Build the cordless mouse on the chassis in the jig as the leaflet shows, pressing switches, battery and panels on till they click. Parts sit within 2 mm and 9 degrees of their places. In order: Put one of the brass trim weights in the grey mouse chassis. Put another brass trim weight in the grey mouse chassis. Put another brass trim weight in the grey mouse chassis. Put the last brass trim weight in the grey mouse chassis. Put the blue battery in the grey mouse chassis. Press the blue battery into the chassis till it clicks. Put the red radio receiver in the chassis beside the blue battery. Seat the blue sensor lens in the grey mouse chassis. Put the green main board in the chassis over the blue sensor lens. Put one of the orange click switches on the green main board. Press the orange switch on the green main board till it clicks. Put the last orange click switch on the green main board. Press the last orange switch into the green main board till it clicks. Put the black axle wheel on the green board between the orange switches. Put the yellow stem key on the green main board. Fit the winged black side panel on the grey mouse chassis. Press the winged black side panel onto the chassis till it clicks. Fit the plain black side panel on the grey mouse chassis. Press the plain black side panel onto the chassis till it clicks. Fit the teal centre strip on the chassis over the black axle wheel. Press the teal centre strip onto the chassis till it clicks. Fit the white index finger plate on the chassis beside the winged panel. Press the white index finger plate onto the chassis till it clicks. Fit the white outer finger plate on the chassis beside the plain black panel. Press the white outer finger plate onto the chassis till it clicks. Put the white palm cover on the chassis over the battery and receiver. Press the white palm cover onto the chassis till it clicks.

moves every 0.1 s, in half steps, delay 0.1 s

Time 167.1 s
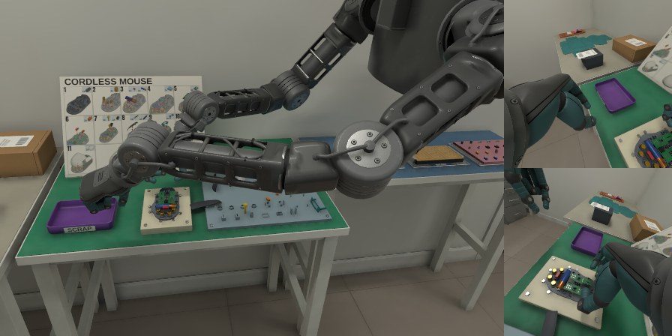C530 R450631456508595471401504485028t516517607i516577608m506544574r490540566e535589537 L431613409497590543599497513009t515471625i515436625m506457575r490460566e545564375

B481500500
B467500500
R508504500 B453501500
B443501500
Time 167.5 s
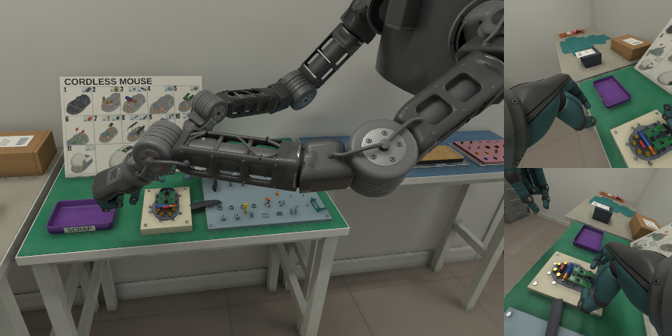C530 R458631457508595471401504485028t516517607i516577608m506544574r490540566e541589539 L439613410497590543599497513009t515471625i515436625m506457575r490460566e551564377

B436500500
B433500500
B433500500
B437500501
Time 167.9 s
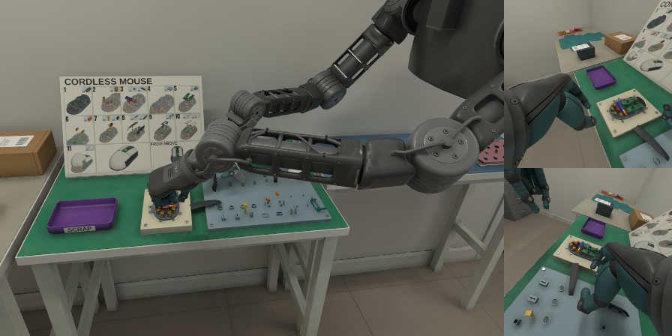C530 R484631462508595471401504485028t516517607i516577608m506544574r490540566e565589543 L465613415497590543599497513009t515471625i515436625m506457575r490460566e576564381

B444500501
B454501500
B466501500
B479500500
